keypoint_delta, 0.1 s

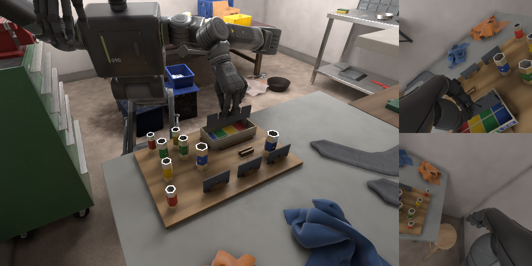R -285 130 556, 0 100 0, 8 0 -100, 96, tips 15 -12 123, 21 106 124, 4 106 125, -13 107 122, -28 104 102. L 71 360 562, 1 100 -5, -46 5 88, 0, tips 15 -40 125, 24 -53 126, 6 -54 125, -10 -42 56, -22 -42 51. Camera 467, -1 61 79, 100 2 0

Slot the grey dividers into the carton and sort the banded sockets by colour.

R500500500500500500500500500 L502504502496501495498501496t501488496i498506498m499506497r500500500l501501501
